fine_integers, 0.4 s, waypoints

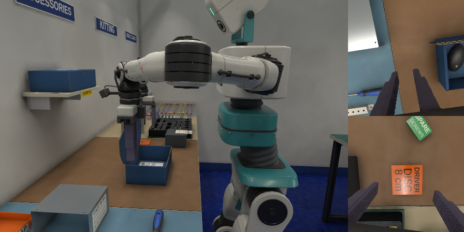R 521 -368 104, 0 1 -100, 99 -16 0, 112. L 432 227 163, 0 -1 -100, 0 -100 1, 30. Base. Camera 244 946 449, 8 -97 -21, -100 -8 1
52131,-36800,10408,-23870,-20335,-36,11228,43160,22745,16263,31338,-66,0,3035,0,0,0

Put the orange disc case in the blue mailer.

52307,-36778,9212,-27723,-14688,-51,11228,43119,22650,16204,31348,-51,6,3035,0,-1,-4
